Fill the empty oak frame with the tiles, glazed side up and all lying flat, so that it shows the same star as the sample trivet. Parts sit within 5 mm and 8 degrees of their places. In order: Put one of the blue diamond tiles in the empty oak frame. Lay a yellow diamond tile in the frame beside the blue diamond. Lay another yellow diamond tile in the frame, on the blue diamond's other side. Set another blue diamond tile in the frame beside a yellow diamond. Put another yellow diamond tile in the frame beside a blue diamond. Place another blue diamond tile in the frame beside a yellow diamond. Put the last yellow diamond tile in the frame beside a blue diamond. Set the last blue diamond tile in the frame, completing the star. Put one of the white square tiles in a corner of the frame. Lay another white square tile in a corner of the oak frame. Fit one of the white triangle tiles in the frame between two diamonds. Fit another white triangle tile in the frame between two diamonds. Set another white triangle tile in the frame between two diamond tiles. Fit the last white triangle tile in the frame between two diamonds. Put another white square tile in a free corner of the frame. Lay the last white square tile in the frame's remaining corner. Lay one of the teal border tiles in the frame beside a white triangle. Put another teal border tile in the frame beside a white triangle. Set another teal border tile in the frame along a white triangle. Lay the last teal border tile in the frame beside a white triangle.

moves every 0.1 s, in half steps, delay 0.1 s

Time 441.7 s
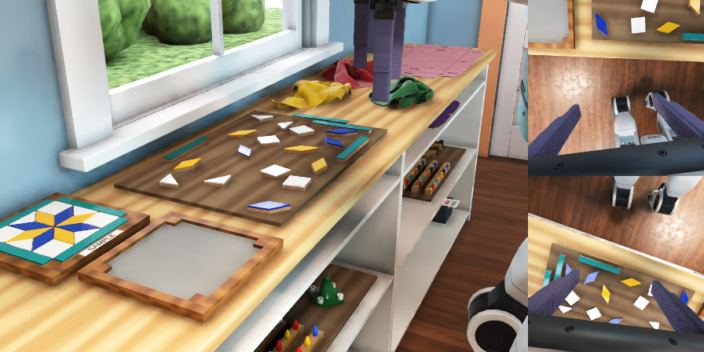C523 R550566545500600500468500405128e598509601 L548563476500600500532500595128e538509403

hold
B500500502
B499500508
B498500516
B496500525
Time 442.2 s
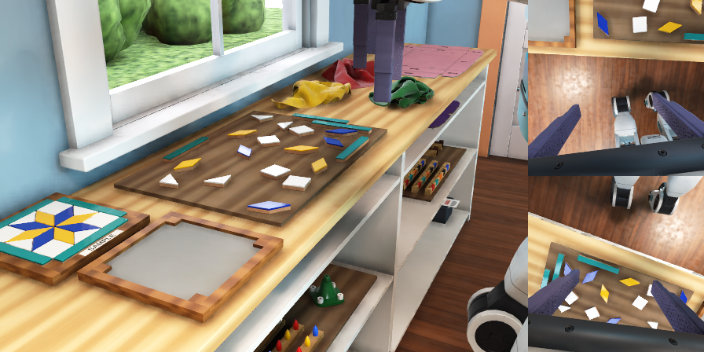C523 R549566543500600500470500405128e597509601 L548563475500600500530500595128e539509402

L500500498 B495500533
R500500498 B494500540
R499500498 B494500547
B493499554
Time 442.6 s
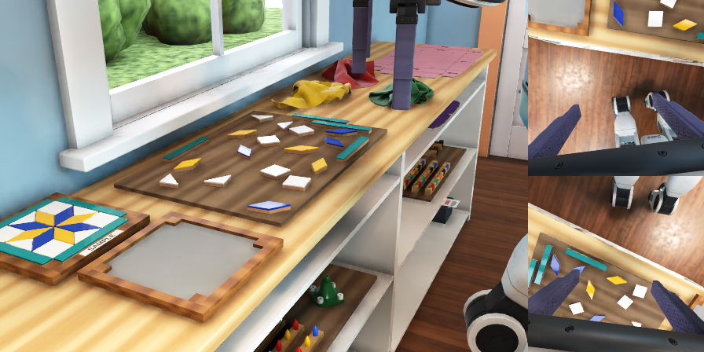C523 R545566532500600500480500402128e588509596 L552563464500600500520500598128e549509392

B492499560
B491500565
L500500498 B490500569
B490499573
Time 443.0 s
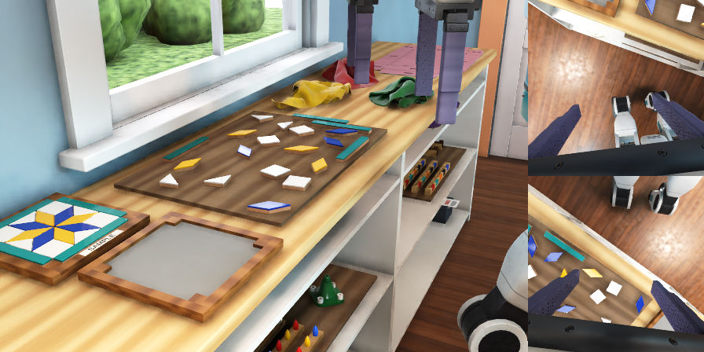C523 R541566512500600500499500400128e571509583 L560563447500600500501500600128e570509376

B489499577
R500500500 B489499579
B489499581
B489499582
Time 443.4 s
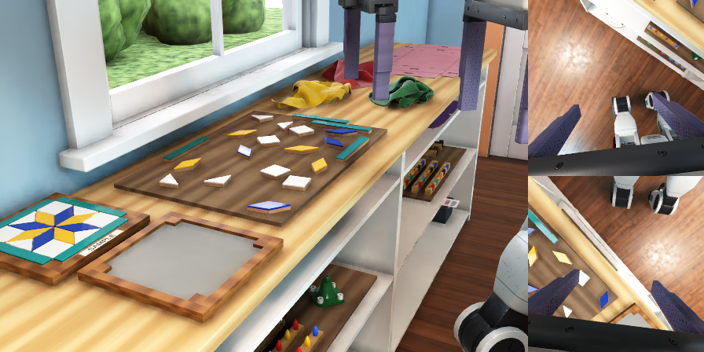C523 R541566487500600500523500403128e555509563 L575563428500600500477500597128e601509362

B489499581
B489499580
B489499579
B489500577
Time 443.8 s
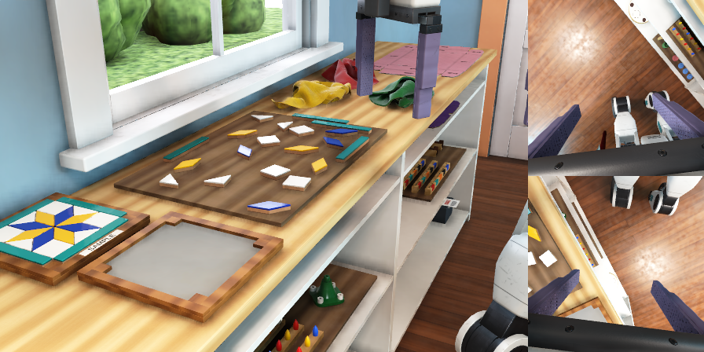C523 R548566461500600500546500411128e542509538 L596563412500600500454500589128e637509355

B490500573
B491499568
B491499564
B492500559
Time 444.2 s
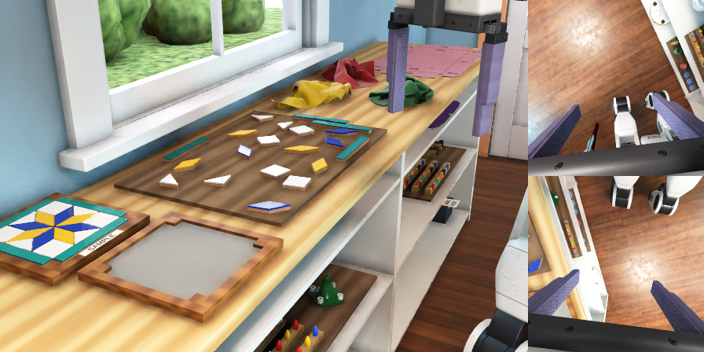C523 R559566440500600500565500424128e536509514 L616563403500600500435500576128e671509356

B493500553
R500500500 B493500546
L498500501 B494500539
B496500531
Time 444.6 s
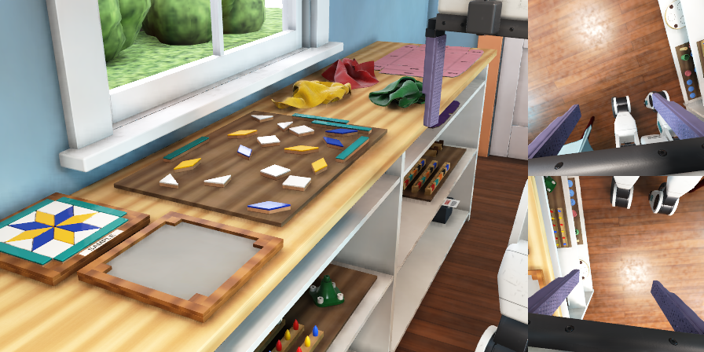C523 R570566428500600500576500435128e536509495 L632563400500600500424500565128e694509362

B497500523
R498500501 B498500515
B499500507
B503500498
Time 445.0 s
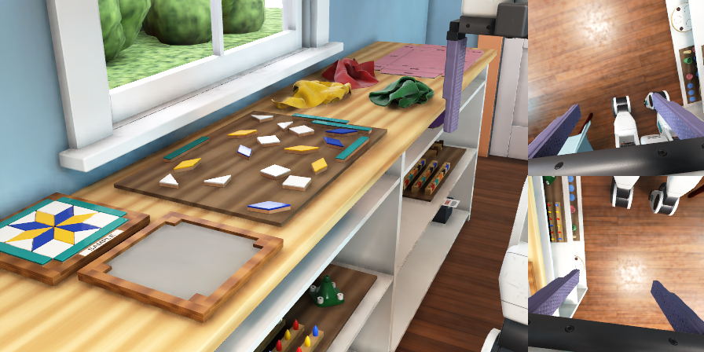C523 R575566423500600500580500440128e536509487 L639563399500600500420500560128e705509366

L498500500 B510499486
B520499474
R496502499 B529499462
R496502499 L496502499 B537499451
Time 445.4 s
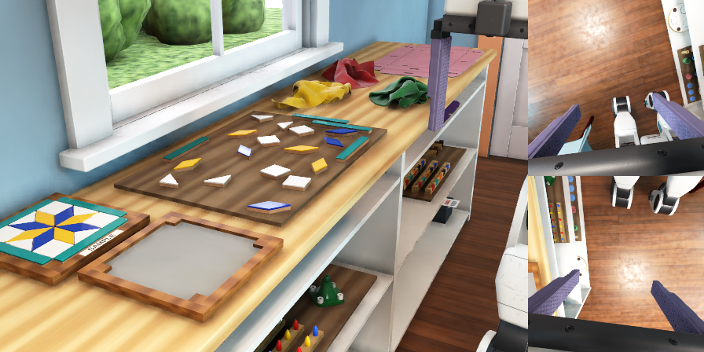C523 R567565424500600500576500435128e533509489 L630563396500600500424500565128e697509361

B544498442
R498502501 B550497435
B554496430
B556496426
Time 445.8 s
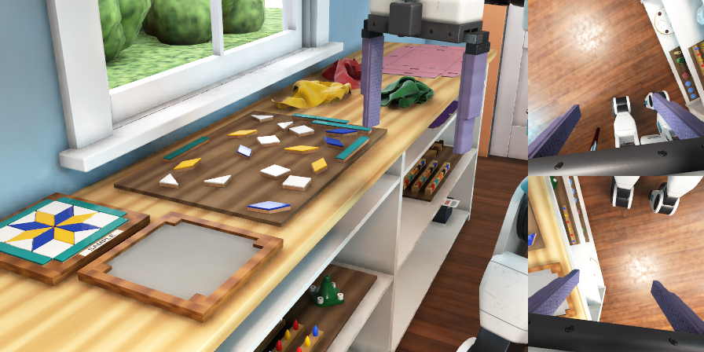C523 R543566427500600500563500422128e523509497 L599563389500600500437500577128e662509343

B557496424
L500498502 B556496425
B554496428
B550497433
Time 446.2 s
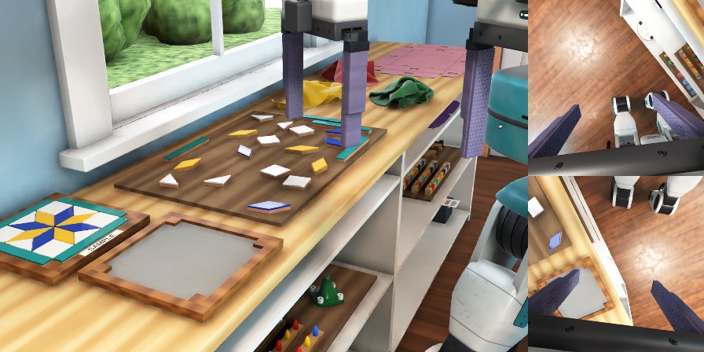C523 R515566438500600500544500410128e511509511 L561563388500600500456500590128e611509329

B545498440
B539498448
B532498458
L502500500 B523499469
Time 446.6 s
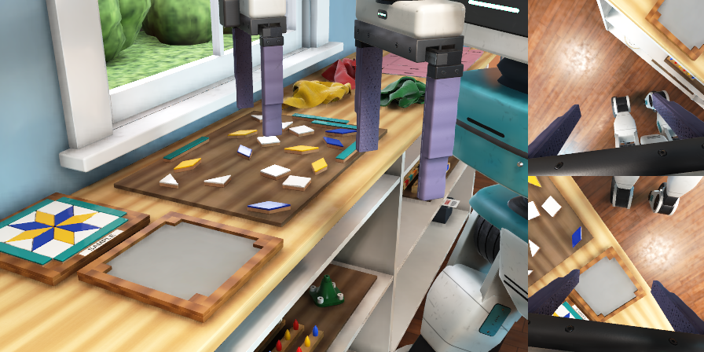C523 R495566451500600500527500404128e504509524 L531563393500600500473500596128e568508327

R502498499 L502500499 B514500482
B505500493
hold
hold
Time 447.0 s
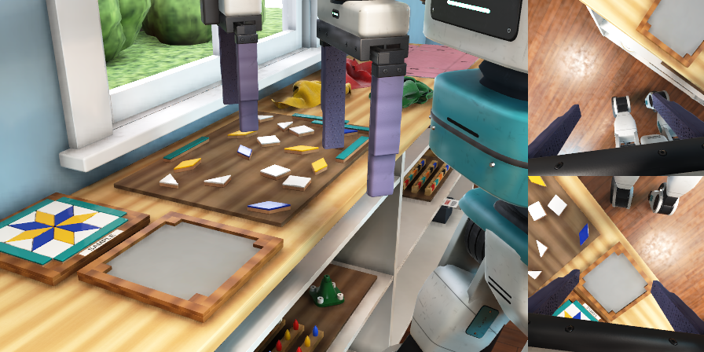C523 R490566455500600500522500403128e502509529 L524563395500600500477500597128e554509328

R500500500
hold
hold
hold
R505506514500502500460 L501500494
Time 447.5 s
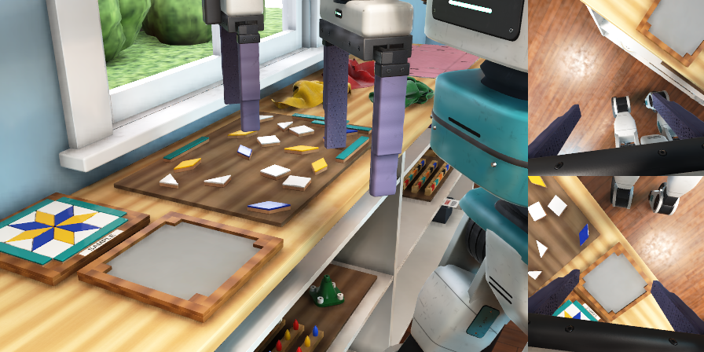C523 R491566455500600500523500403128e502509528 L524563395500600500477500597128e554509328

R512512528500506500460 L505500487
R519518546500510500460 L509500480
R526524562500514500460 L511500472
R529526573500516500460 L512500468
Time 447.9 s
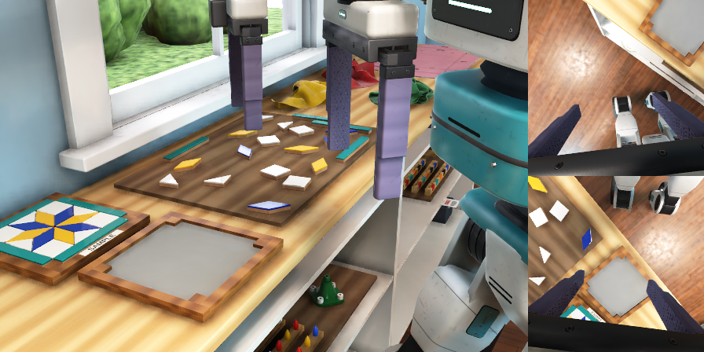C523 R493568461500600500518500402101e504511534 L525563393500600500477500597128e557509326

R532528578500518498460 L514500470
R532528580500518498480 L510500478
R532530580500518498500 L506500485
R531530582502518500500 L504500493
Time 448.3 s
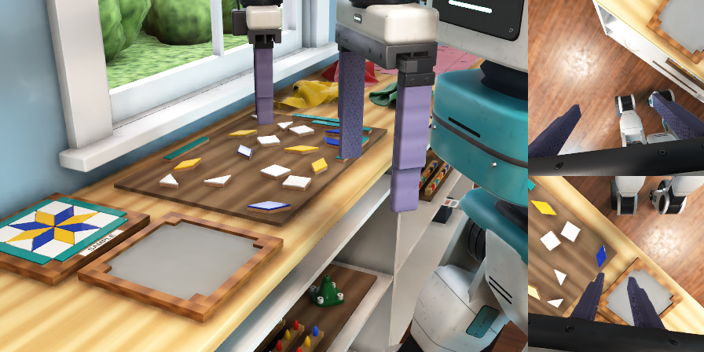C523 R500574477500600499505499400041e513515551 L528563387500600500477500597128e562511322

R533530582502516500500
R534528581500516498500
R534528581500518498500
R534530581502518499500
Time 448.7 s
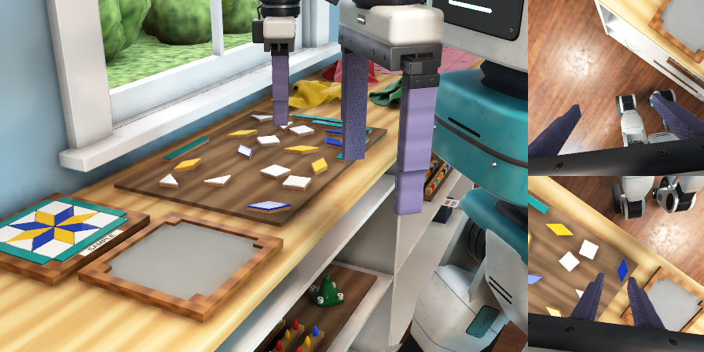C523 R507581495500600499492499400041e529520567 L528563386500600500477500597128e563511321

R532530580502518500500
R532532580500518500500
R534532581500518500500
R534530581502518499500
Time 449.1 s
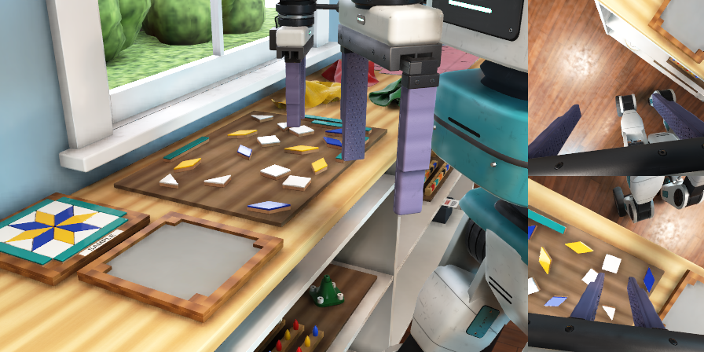C523 R514588513500600499478499402041e552523579 L528563386500600500477500597128e563511321

R532530580502518499500e606508514 Le500498500
R532532580500518500500
R532534580500516500500
R534534581502516499500
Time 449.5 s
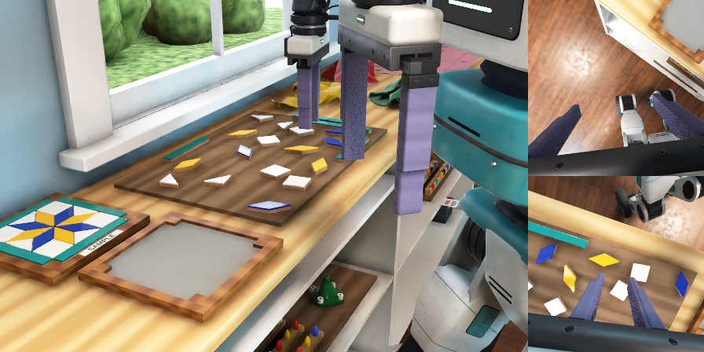C523 R521595531500600499465499406041e577524582 L528563386500600500477500597128e563511321

R532532580502518500500
R532534580500518500500e581496483
R534536581500518500500e569500480
R532538580502518500500e554496481
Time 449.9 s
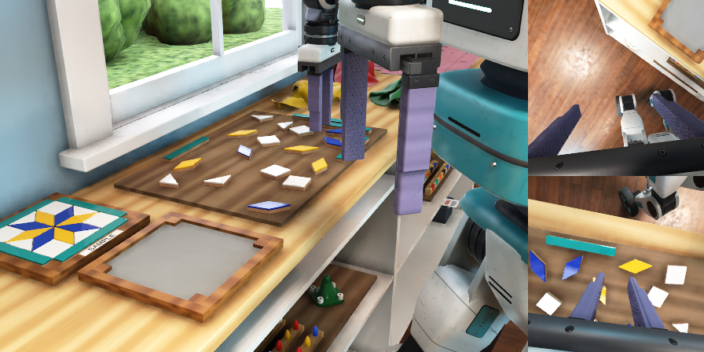C523 R529602549500600499453499412041e596522579 L528563386500600500477500597128e563511321

R530538578502518500500e546498483
R525534564502514500500
R519528548502510500500
R513522532500506500500
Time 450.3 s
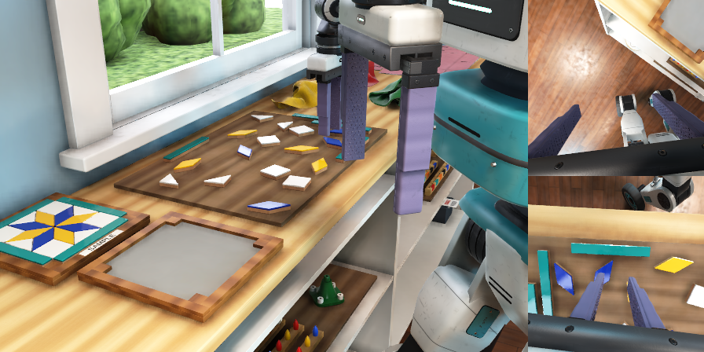C523 R535610565500600500442499418041e607522575 L528563386500600500477500597128e563511321

R508516518500504500500
R504508507
R501502502
hold
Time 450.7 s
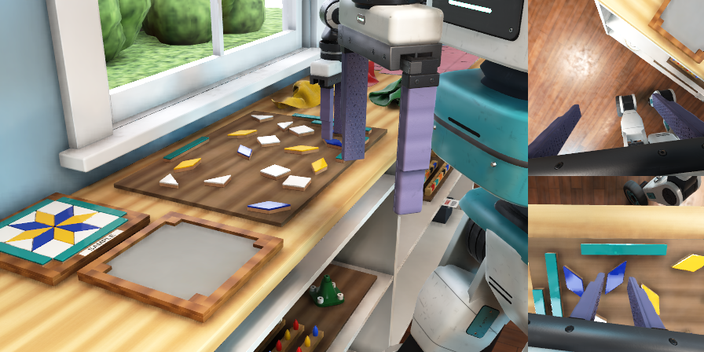C523 R537614570500600500440499420041e608522575 L528563386500600500477500597128e563511321

hold
R500514500
R500526500
R500522502
R500512500
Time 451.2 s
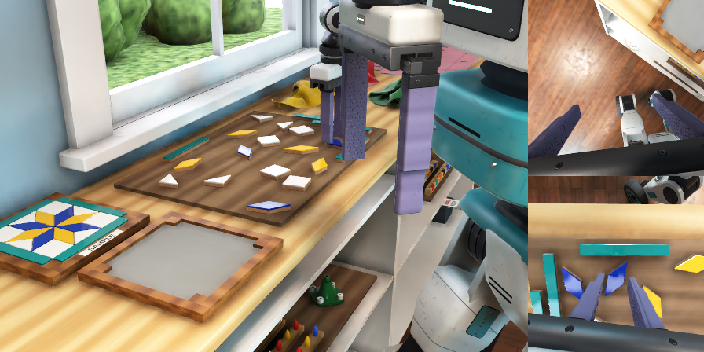C523 R537617570500600500440500420041e607522575 L528563386500600500477500597128e563511321

hold
R500502500
R500500500500500500483
Re502508500
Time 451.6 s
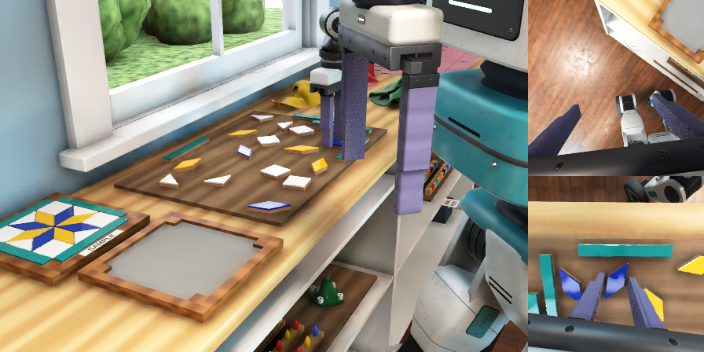C523 R537619570500600500440500420041e606522576 L528563386500600500477500597128e563511321

hold
hold
hold
hold
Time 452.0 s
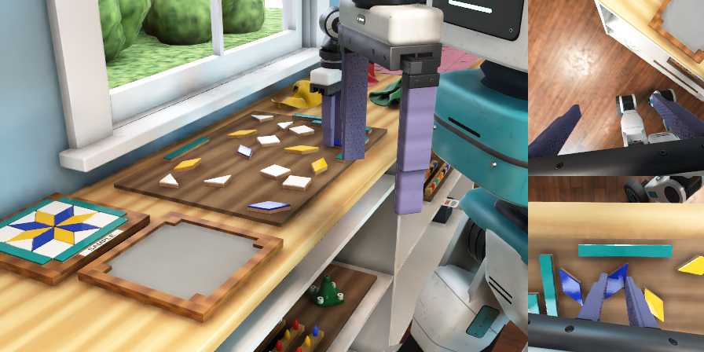C523 R537619570500600500440500420030e607523575 L528563386500600500477500597128e563511321

R500498500
R500486500
R499474498
R490472483500504500500
R480476466500506498500
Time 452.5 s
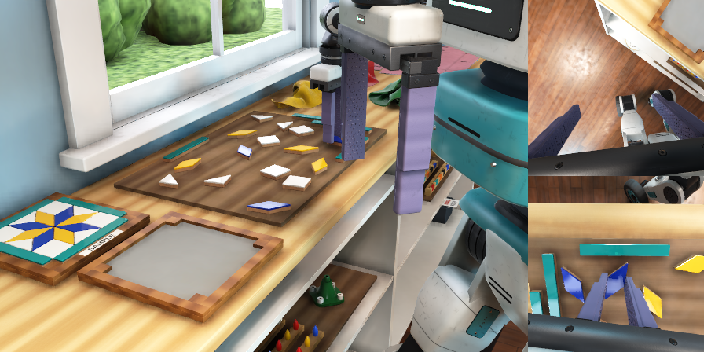C523 R537616570499600500440499420030e608522575 L528563386500600500477500597128e563511321

R465486444500510498500e460510519
R456496427500512500500
R450500418500512500500
R446500412498514500500
